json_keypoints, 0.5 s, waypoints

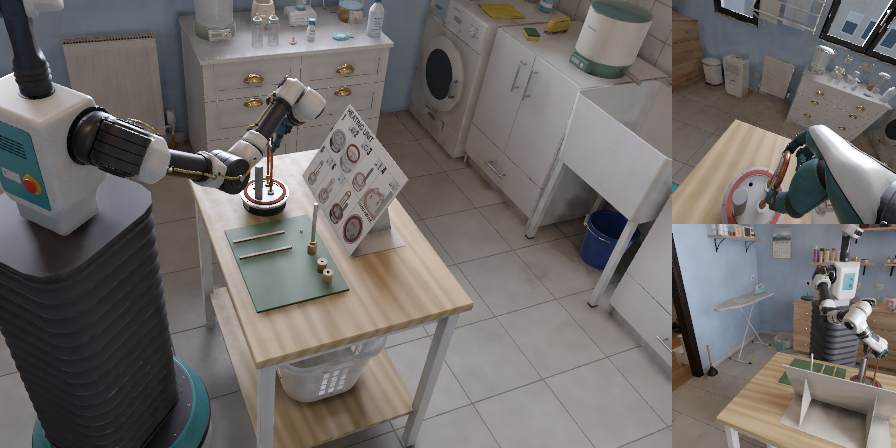R 588 -200 227, -24 24 -94, 72 70 0, 34, tips 15 13 124, 15 78 125, 7 45 63, -10 42 56, -22 42 51. Base. Camera -731 -965 1233, 70 28 -65, 44 -89 9
{"arm": {"points": [617.3, -228.9, 339.5, 569.1, -218.4, 226.9, 607.5, -181.0, 226.7], "thumb": [14.9, 13.0, 124.3], "index": [15.1, 78.3, 125.3], "middle": [6.5, 45.0, 62.9], "ring": [-10.4, 42.1, 56.4], "little": [-21.9, 41.7, 51.4]}, "base": [0.0, 0.0, 0.000]}

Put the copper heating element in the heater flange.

{"arm": {"points": [618.4, -228.7, 327.9, 575.7, -213.1, 215.2, 603.2, -186.2, 215.0], "thumb": [16.1, 31.4, 121.5], "index": [16.9, 60.2, 122.3], "middle": [6.6, 45.0, 62.8], "ring": [-10.1, 42.0, 56.4], "little": [-21.2, 40.8, 52.0]}}
